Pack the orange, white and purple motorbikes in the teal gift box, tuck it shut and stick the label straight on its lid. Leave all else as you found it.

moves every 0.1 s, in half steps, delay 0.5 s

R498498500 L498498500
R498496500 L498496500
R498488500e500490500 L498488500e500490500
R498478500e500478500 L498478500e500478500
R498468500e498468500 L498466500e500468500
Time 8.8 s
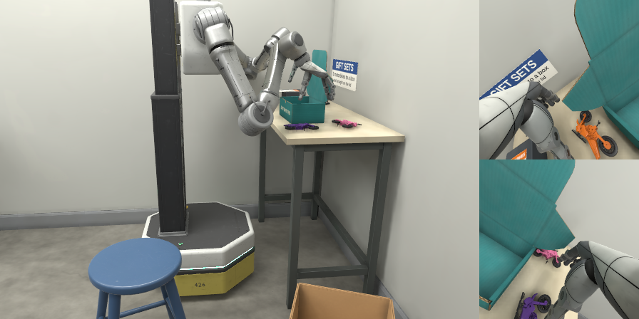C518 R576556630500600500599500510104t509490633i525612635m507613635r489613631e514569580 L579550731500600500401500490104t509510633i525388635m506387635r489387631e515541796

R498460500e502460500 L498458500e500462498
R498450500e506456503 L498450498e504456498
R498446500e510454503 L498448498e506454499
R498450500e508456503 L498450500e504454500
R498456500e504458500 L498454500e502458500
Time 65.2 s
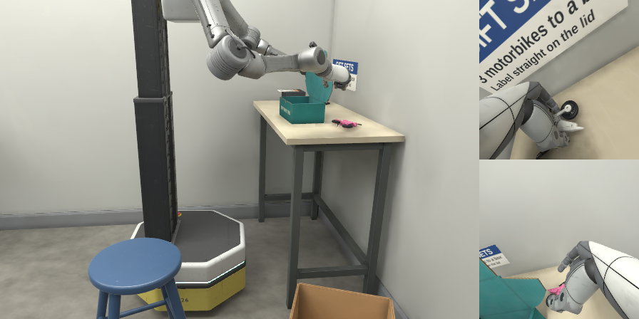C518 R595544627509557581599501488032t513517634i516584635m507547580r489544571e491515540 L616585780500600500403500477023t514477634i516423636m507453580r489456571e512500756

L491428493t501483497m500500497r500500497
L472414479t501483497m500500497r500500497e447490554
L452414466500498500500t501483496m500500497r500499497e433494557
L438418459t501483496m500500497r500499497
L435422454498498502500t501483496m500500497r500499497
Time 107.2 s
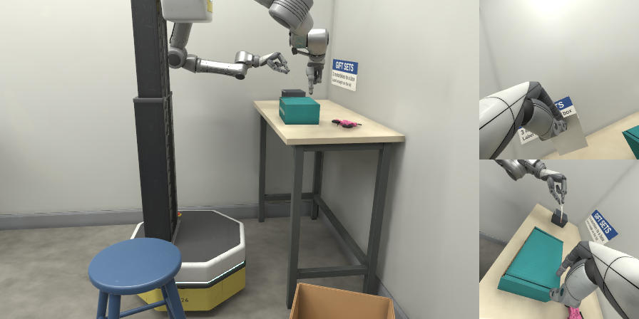C518 R575552648500600500521500598014t515529634i517573636m507547580r489543571e537479545 L560538729574564479433574492000t517457634i519445636m507452568r489454560e421522735

L512496395498502502500e523516442
L510496394
L510494394498502502500t502489496i498509496r499499500
L510508411497502506500t503488496i499511495
L508528434497502510500t503489496i499509496
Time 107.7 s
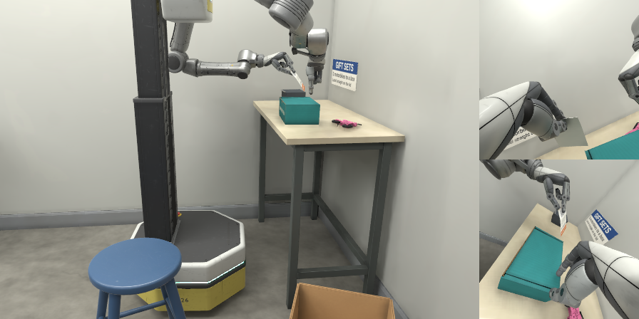C518 R575552647500600500521500598014t515529634i517573636m507547580r489543571e537479545 L563537702572566478431572490000t517457634i522447635m507452568r489454560e424527722

L502542462498502516500t503486496e523506513
L497546488497500522500t503486495i501509496e529510562
L494544503499500528500t503486495
L489540505498502534500t502484494i502512495e550506606
L486536502500500538500t502485495i502510496e559502599
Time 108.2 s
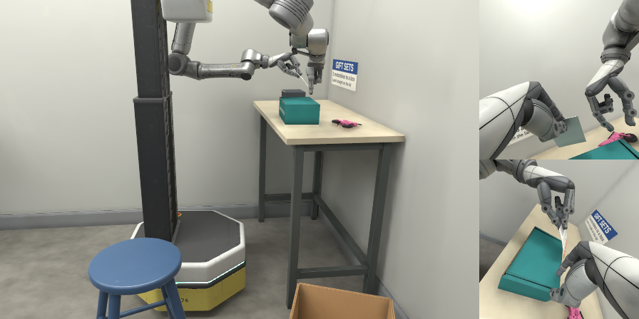C518 R575552647500600501521500598014t515529634i517573636m507547580r489543571e537479545 L567540674569569476428568490000t517459634i519448635m507452568r488453560e430530700

L486536500500500538500t502485495e553500561
L486532498500500534500t502484495e539502527
L488526499501502530500t502484495e535502514
L492516499500502520500t502484495e527500509
Lt502484495e513500506
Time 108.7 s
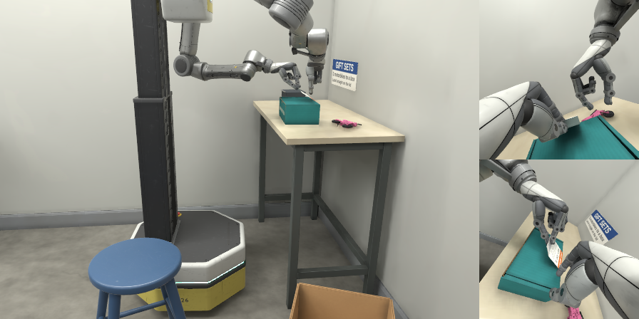C518 R575552647500600500521500598014t515529634i517573636m507547580r489543571e537479545 L564552672547584475412546489000t517461634i519450634m507452568r488453560e440531720

Lt502487496i501507497
Lt501491497i499503499
Lt501492498i499501500m500500501r501501501
hold
Lt501493498m500500502r500501502
